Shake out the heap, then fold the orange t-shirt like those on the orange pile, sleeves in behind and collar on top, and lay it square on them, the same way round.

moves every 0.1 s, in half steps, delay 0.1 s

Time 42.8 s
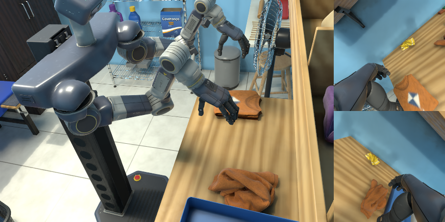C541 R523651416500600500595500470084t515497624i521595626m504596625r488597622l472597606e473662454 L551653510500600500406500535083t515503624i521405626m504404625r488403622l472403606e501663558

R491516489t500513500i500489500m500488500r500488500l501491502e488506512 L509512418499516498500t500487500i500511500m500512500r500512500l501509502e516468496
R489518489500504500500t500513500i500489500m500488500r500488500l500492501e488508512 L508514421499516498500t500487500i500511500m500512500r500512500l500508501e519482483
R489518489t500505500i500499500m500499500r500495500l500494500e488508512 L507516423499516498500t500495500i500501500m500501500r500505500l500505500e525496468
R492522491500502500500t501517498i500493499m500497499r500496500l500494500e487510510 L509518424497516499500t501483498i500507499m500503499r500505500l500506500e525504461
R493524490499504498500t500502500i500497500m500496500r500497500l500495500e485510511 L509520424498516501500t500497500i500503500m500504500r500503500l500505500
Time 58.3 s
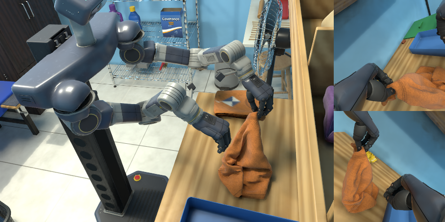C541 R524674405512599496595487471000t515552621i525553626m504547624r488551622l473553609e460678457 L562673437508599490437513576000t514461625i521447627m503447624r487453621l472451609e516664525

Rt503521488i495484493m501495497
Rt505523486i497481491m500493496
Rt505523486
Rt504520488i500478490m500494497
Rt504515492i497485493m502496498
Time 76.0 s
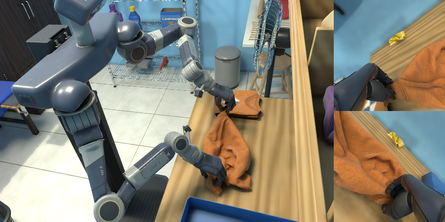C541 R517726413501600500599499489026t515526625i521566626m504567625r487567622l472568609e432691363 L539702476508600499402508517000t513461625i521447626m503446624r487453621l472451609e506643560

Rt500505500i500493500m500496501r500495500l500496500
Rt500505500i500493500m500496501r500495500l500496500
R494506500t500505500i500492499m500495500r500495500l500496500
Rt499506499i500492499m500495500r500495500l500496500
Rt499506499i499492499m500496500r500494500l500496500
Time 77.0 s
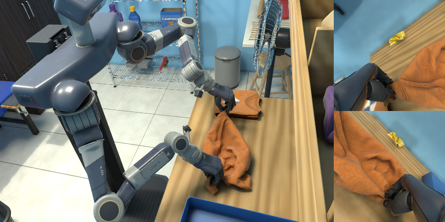C541 R517726413501600500599499489002t515536626i522551626m504555625r487551622l472555609e432691363 L539702476508600499402508517000t513461625i521447626m503446624r487453621l472451609e506643560

R496506500t503525491i498488495m500495498
Rt505538482i497481491m501492496
Rt506544476i496477488m501490495
hold
Rt507541477
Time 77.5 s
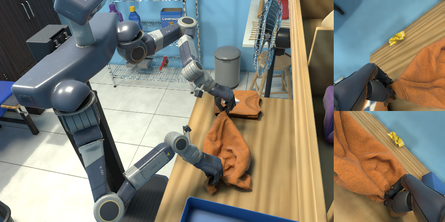C541 R517726413501600500599499489000t513539625i522550626m505553624r487547622l473549609e432691363 L539702476508600499402508517000t513461625i521447626m503446624r487453621l472451609e506643559

Rm500490495
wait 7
R496496500 L499496498500502500500
R496486500500502500500 L499494498
R497474499499502498500 L500490500499504498500
R499464498 L498486501499506498500e496484506
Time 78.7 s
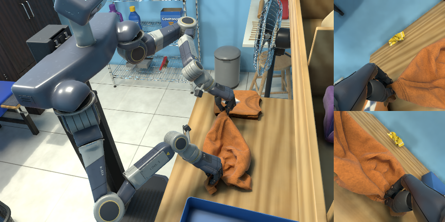C541 R516725412500600500599500488000t513541624i522550626m504554625r487547622l473549609e432690363 L540702476508600499402508518000t513461625i521447626m503446624r487453621l472451609e506643560

R498460496499502498500 L498486501499504498500
R498460496 L499488498499504498500
R497462499499500498500 L499488498500506500500
R498462496498500496500 L500488500500506500500
R498460496499502498500e517484489 L500488500499504498500
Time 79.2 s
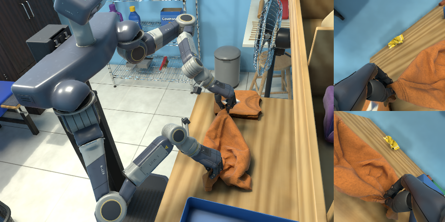C541 R517716412502600500599498487000t512541624i522550625m504554625r487547622l473549609e436688362 L540699475509600498403510522000t513461625i521447626m503446624r487453621l472451609e505640561

R497462497499502498500 L499486498499504498500
R497466499 L500488500499504498500
R499470498 L500490500500504500500
R499478498499502498500 L498492501500504500500
R497484499
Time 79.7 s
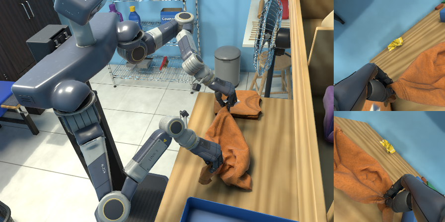C541 R517706411504600499599496486000t512541624i522550625m504554625r487547622l473549609e440684360 L540696475510599497404511526000t513461625i521447626m503446624r487453621l472451609e504638563

L497496499
hold
hold
hold
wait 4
R502484495501500497500 L501490497499502498500
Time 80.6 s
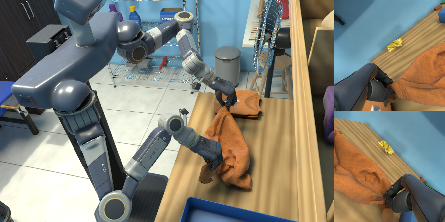C541 R517703411505600498599495486000t512541624i522550625m504554625r487547622l473549609e440683360 L540695475510599497404511528000t514461625i521447626m503446624r487453621l472451609e503638563

R507470491500500496500 L502480495499504498500
R510456487500500496500 L503470492501504497500
R511448485500500494500e518472486 L506462489500506496500e504476494
R513444484499500492500e517468484 L508458488498506494500e501474497
R513442484500500494500 L506456489498506496500
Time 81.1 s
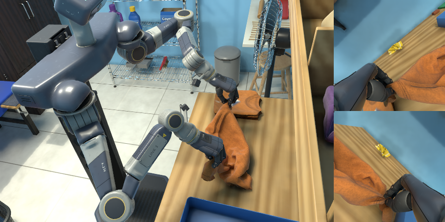C541 R519695408508600499599492485000t512541624i522550625m504554625r487547622l473549609e443680358 L542689473512599496406513531000t514461625i521447626m503446624r487453621l472451609e504634562

R511442485500500494500 L505456491498506496500
R511442485499500492500 L507454491498506496500
R512442486499500492500 L508452492498506496500
R510442487500500494500e515468489 L506452493498506494500e495476498
R508442488500498494500e515466489 L508452492498506494500e496474500
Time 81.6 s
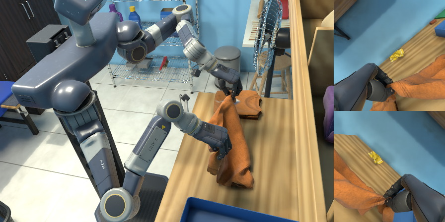C541 R523680404515599498598485486000t512541624i522550625m504554625r487547622l473549609e448672355 L544678470515599494408517536000t514461625i521447626m503446624r487453621l472451609e503629562

R508442488500498494500e514468492 L508450492498506496500e497482499
R511442489501500493500e515470494 L508448492498506496500e501500497
R511440489501500491500e515468494 L508448494498504494500e507510497
R509440490499500492500 L507448497498502494500e506510498
R507442491500500494500 L507446495498502494500e508510494
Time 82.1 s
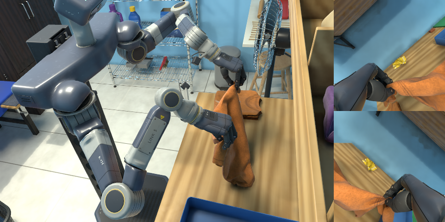C541 R527662400522598498597478486000t512541624i522550625m504554625r487547622l473549609e452663353 L547663468520598491411522540000t514461625i521447626m503446624r487453621l472451609e503626562

R505442491500500494500 L507444495497502493500e509512492
R507440491500500494500 L507442497498502494500
R507440491500498494500 L509440496498504494500e507494491
R507440491499498492500 L509438496497504493500e512504486
R506440493499500492500 L507438495498502494500e513502486
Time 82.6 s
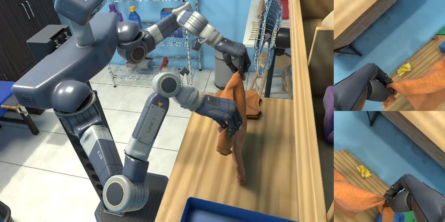C541 R530646397527596497595473487000t512541624i522550625m504554625r487547622l473549609e455653352 L550647467525596488414528542000t514461625i521447626m503446624r487453621l472451609e505626560

R506440493500500494500 L507440495498502494500e516502480
R504446494498498494500 L507444497498502494500e517506478
R502454495498500494500 L506450498498502494500e512500482
R501464497500500496500 L501460497
R499474498 L500472500499500498500
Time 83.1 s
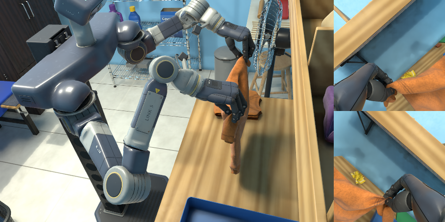C541 R532631395533594496594467488000t512541624i522550625m504554625r487547622l473549609e458644352 L553631465530594485416533543000t514461625i521447626m503446625r487453621l472451609e508627555

R499486498 L500486500499500498500
hold
hold
hold
hold
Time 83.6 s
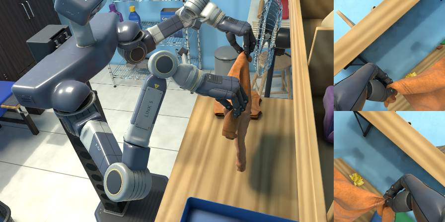C541 R532628395534594497593466488000t512541624i522550625m504554625r487547622l473549609e459642352 L554628465531594485416534543000t514461625i521447626m503446625r487453621l472451609e508625554

hold
hold
hold
hold
hold
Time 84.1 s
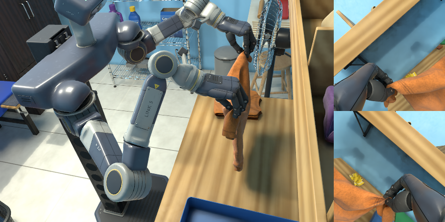C541 R532628395534594497593466488000t512541624i522550625m504554625r487547622l473549609e459642352 L554628465531594485416534543000t514461625i521447626m503446625r487453621l472451609e508625554

hold
hold
hold
hold
hold
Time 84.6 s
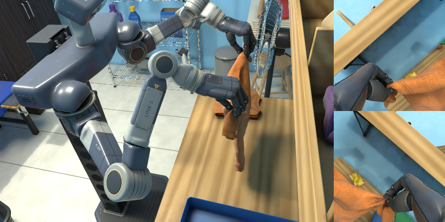C541 R532628395534594497593466488000t512541624i522550625m504554625r487547622l473549609e459642352 L554628465531594485416534543000t514461625i521447626m503446625r487453621l472451609e508625554

hold
hold
hold
hold
hold
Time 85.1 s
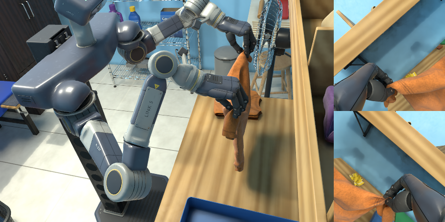C541 R532628395534594497593466488000t512541624i522550625m504554625r487547622l473549609e459642352 L554628465531594485416534543000t514461625i521447626m503446625r487453621l472451609e508625554

hold
R494494502 L494492502
R478470505 L481468510e507504491
R458442509497500499500 L465442519498500501500e515508479
R449424508e490428496 L455422523e522502465
R453420507e471412488 L457418522e524494455
R470448502e475438491 L472448512e516494467
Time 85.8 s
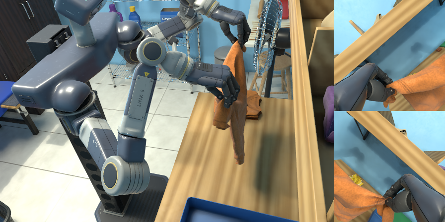C541 R525617397534594495593465489000t512541624i522550625m504554625r487547622l473549609e458632352 L548616469530594484416534543000t514461625i521447626m503446625r487453621l472451609e511626550

R495498498e483486492 L496500502
R530600489e478562479 L529600492
R551682483 L551682487
R535642492 L536642487
R505542502 L503540497
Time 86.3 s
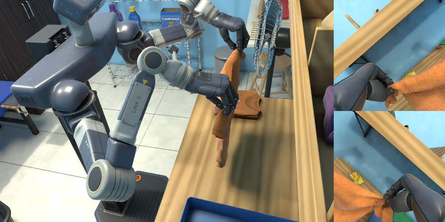C541 R528631395534594495593466488000t512542624i522549625m504554625r487547622l473549609e451639347 L550631469530594484416534543000t514461625i521447627m503446625r487453621l472451609e512641549

R457420512e507442501 L456418514e506438500
R416328522e516374513 L420326525e508366488
R424346526e523392523 L424344521
R465432515e516454517 L462430507
R525546492e494532492 L526546494
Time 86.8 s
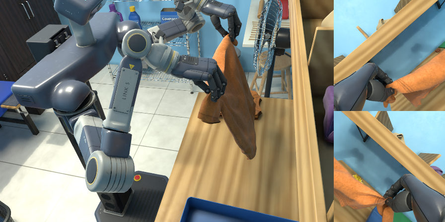C541 R517611398535594495593465488000t512542624i522549625m504554625r487547622l473549609e453625349 L540611472531594484417535543000t514461625i521447627m503446625r487453621l472451609e512626548

R574650475e482604477 L576650479
R579672475e480622484 L579670475e499586513
R539596490 L536596487e492574506
R486488504 L485488506e503514492
R438376518 L439378521
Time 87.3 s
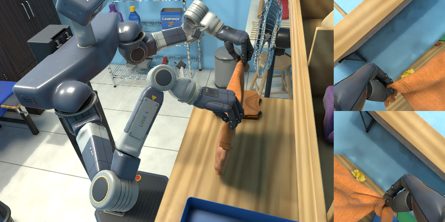C541 R530638394534594496593466488000t512542624i522549625m504554625r487547622l473549609e450643347 L553638468529594485416533543000t513461625i522447627m503446625r487453621l472451609e511644551

R415320525 L418320526
R441378520 L439378515e500402480
R487476505 L486474502
R546590485e492566486 L547590489
R584674473 L585674475
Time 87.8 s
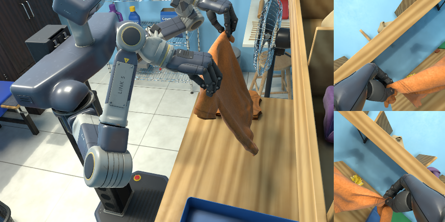C541 R517611398535594495593465489000t512542624i522549625m504554625r487547622l473549609e453624349 L539611472531594484417535543000t513461625i522447627m503446625r487453621l472451609e512625548

R566648481e483606490 L565648479e490610513
R522560495 L520562491
R498492501 L498492501
R504464498 L502464499
R512470497 L509470496
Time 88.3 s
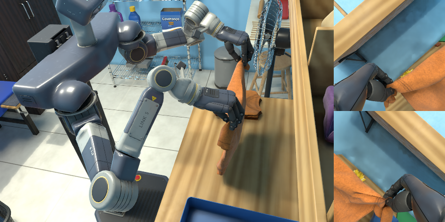C541 R530636394534594495593466488000t512542624i522549625m504554625r487547622l473549609e450642347 L552636468530594484416534543000t513460625i522447627m503446625r487453621l472451609e512645550

R510488498 L510490498
hold
L498498501
hold
hold
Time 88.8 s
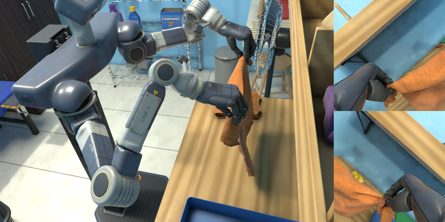C541 R532633394534594496593466489000t512542624i522549625m504554625r487547622l473549609e452640348 L554633467530594484416534543000t513460625i522447627m502446625r487453621l472451609e513642549

hold
hold
hold
hold
hold
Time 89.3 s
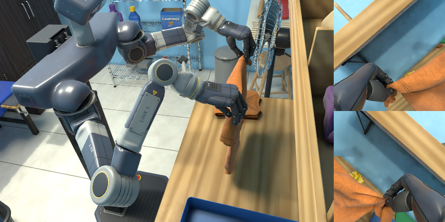C541 R532633394534594495593465488000t512542624i522549625m504554625r487547622l473549609e452640348 L554633467530594484416534543000t513460625i522447627m502446625r487453621l472451609e513642549

hold
hold
hold
hold
hold
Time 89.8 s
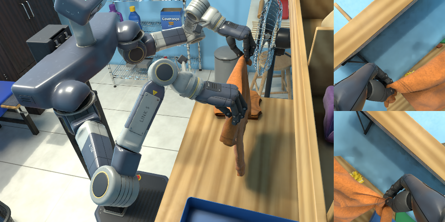C541 R532633394534594495593465488000t512542624i522549625m504554625r487547622l473549609e452640348 L554633467530594484416534543000t513460625i522447627m502446625r487453621l472451609e513642549

hold
hold
Lm502511495
hold
hold
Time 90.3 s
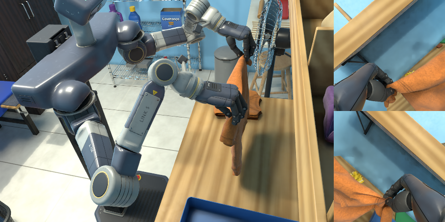C541 R532633394534594495593466488000t512542624i522549625m504554625r487547622l473549609e452640348 L554633467530594484416534543000t513460625i522447627m503446625r487453621l472451609e513642549

hold
hold
hold
hold
hold
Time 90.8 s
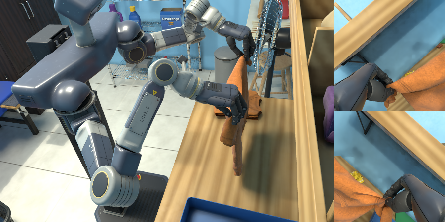C541 R532633394534594495593466488000t512542624i522549625m504554625r487547622l473549609e452640348 L554633467530594484416534543000t513460625i522447627m503446625r487453621l472451609e513642549

hold
hold
hold
hold
hold
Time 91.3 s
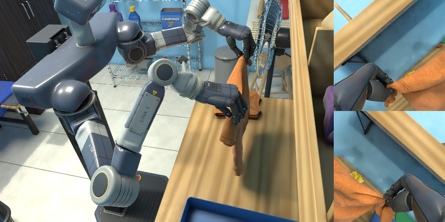C541 R532633394534594495593466488000t512542624i522549625m504554625r487547622l473549609e452640348 L554633467530594484416534543000t513460625i522447627m503446625r487453621l472451609e513642549

hold
hold
hold
hold
hold
hold
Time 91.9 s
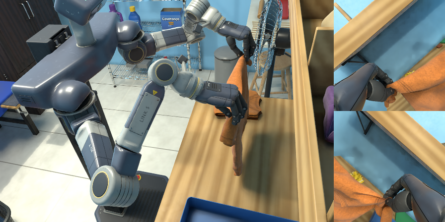C541 R532633394534594495593466488000t512542624i522549625m504554625r487547622l473549609e452640348 L554633467530594484416534543000t513460625i522447627m503446625r487453621l472451609e513642549

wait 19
R496502502 L498500501
R496510502501500502500 L498512501
R498522501502500504500 L498526501501500502500
R496534502500500504500 L498540501504500505500
R494542502500500506500 L497548499504500505500
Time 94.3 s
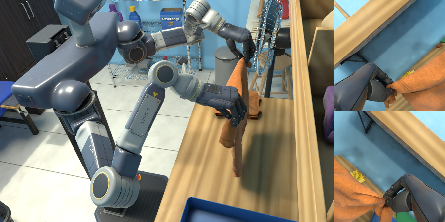C541 R532635394533594496594467488000t512542624i522549625m504554625r487547622l473549609e452641348 L554636467530594484416534543000t513460625i522447627m503446625r487453621l472451609e512644549

R493544503500500506500 L497550499502500506500e492526508
R491542504500500506500 L497550499502500506500
R491540504500500506500e490516498 L497548499504500505500
R489540505500498506500 L497544499505500507500
R487540505501498508500 L494542500503500507500
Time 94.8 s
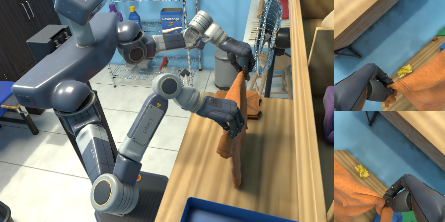C541 R530647395527596496595473488000t512542624i522549625m504554625r487547622l473549609e450648347 L554650467525596488415528544000t513460625i522447626m503446625r487453621l472451609e511651550

R483540505502500510500 L490542502503500507500
R477538507501500508500 L484538504503500507500
R473536509501498508500 L477538507506502508500
R470536511499498509500 L469536509506502508500
R465536510500498511500 L465536510504502509500e488514512
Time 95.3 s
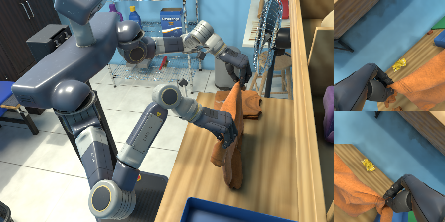C541 R525659396519598498597480489000t512542624i522549625m504554625r487547622l473549609e447654347 L551661468517598491413519545000t513460625i522447626m503446625r487453621l472451609e508657551

R462536512502500510500e483514496 L462536512503502507500e487514514
R460534513501500508500 L460534513505500507500
R457534512499498509500 L455534512504500509500
R457534512500498511500 L453534513504502509500
R458534513502498510500 L454532515506502508500
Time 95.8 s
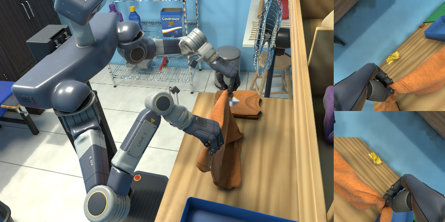C541 R514669399511599499599489490000t512542624i522549625m504555625r487547622l473549609e442658346 L540672471510599495412511547000t513460625i522447626m503446625r487453621l472451609e504662554

R458532513502498510500 L454532515506502508500
R458532513502498510500 L455532512504502509500
R458532513499500509500e482512499 L457530512504502509500e483512511
R459530511499500509500e484508498 L458530513506502508500e485510511
R460528513500498511500 L460530513506502508500e486512508
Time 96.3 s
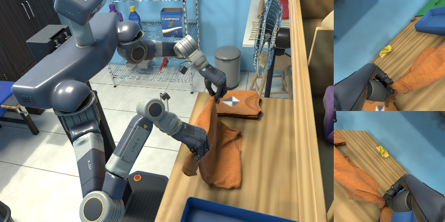C541 R503679403502600500600498491000t512542624i522549625m504555625r487547622l473549609e437664347 L528681475502600499413502548000t513460625i522447626m503446625r487453621l472451609e499668558

R460528513501496513500 L460528513505502511500
R460528513501496513500 L459526511507502510500
R460526513500496511500 L457526512507504510500
R458526513500498511500 L457526512507504510500
R458526513501498513500 L457526512507504510500
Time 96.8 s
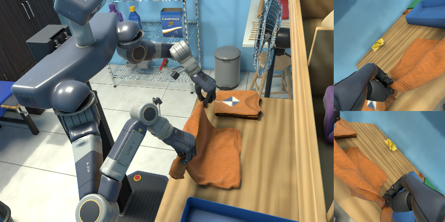C541 R492687407491600500599509494000t512542624i522549625m504555625r487547622l473549609e433667347 L516689479493600505414491550000t513460625i522447626m503446625r487453621l472451609e495671560

R458526513501496513500 L458526513507502510500
R457524512500496511500e485504500 L458526513507502510500
R458526513500498511500e485490491 L457526512505504511500
R458528513500498511500e486482488 L459528511507504510500
R460530513500496511500e484492494 L461530510506502508500e482508510
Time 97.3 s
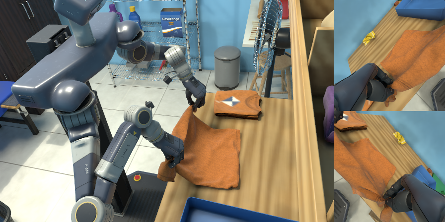C541 R481693410482598501598518496000t512542624i522549625m504555625r487547622l473549609e429669347 L506696482484598510416481552000t513460625i522447626m503446625r487453621l472451609e490676561

R462530512501498508500e480506500 L462530512503502507500
R463532511500500506500 L462532512
R467530510 L467530510
R472526510500498500500 L473526507
R479520507 L478520505
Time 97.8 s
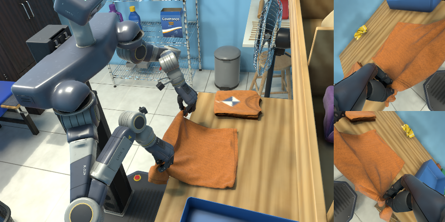C541 R469703413474597501596526498000t512542624i522549625m504555625r487547622l473549609e424671346 L494706485479597514419475553000t513460625i522447626m503446625r487453621l472451609e482679565

R486514504 L484514504
R492506501
hold
L498500501
hold
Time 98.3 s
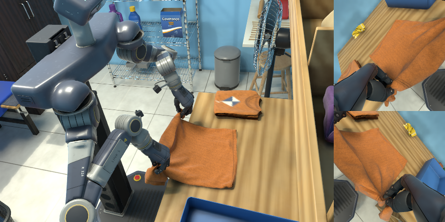C541 R466706414474597501597526499000t512542624i522549625m504555625r487547622l473549609e420672347 L491709486479597514419475553000t513460625i522447626m503446625r487453621l472451609e478680567

hold
hold
R498500501
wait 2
R498508501 L498504501
R498518501 L498512501
R498526501 L496518502
R497530499 L496522502502500499500
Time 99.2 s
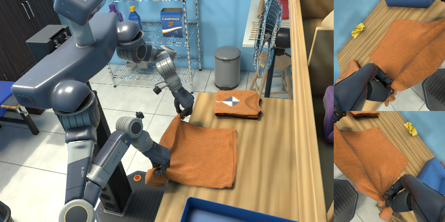C541 R466709414474597501597526499000t512542624i522549625m504555625r487547622l473549609e418672347 L491711486479597514419475553000t513460625i522447626m503446625r487453621l472451609e477680567

R499532498 L497524499
R500532500499502498500 L500524500
R504532498498502496500 L504526500499500498500
R507530497500502494500 L508528499497498497500
R512526497501502493500 L514526496496498495500
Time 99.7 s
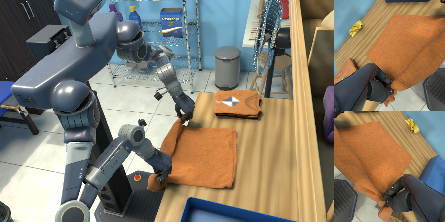C541 R467718414475597500597525498000t512542624i522550625m504555625r487547622l473549609e414673348 L492718486479597514419475553000t513460625i522447626m503446625r487453621l472451609e474680569

R517520495501502493500 L519522494495498493500
R520514491499504492500 L524516494494496492500
R520510491498504490500 L524508494496496491500
R523506493500504489500 L525506492496496491500
R525504492500504489500 L527504491494498492500
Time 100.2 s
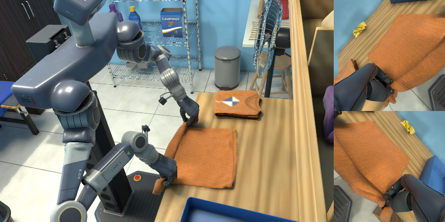C541 R473723412483599501598517495000t512542624i522549625m504555625r487547622l473549609e410674348 L498723484486599510416483551000t513460625i522447626m503446625r487453621l472451609e471681570

R527502493500502489500 L527504493494498492500
R529502492500502489500 L529502492494496492500
R528502490498504490500 L529500492494496492500
R525500492499504492500 L527500493497498493500
R519498494500502494500 L521500493498498494500
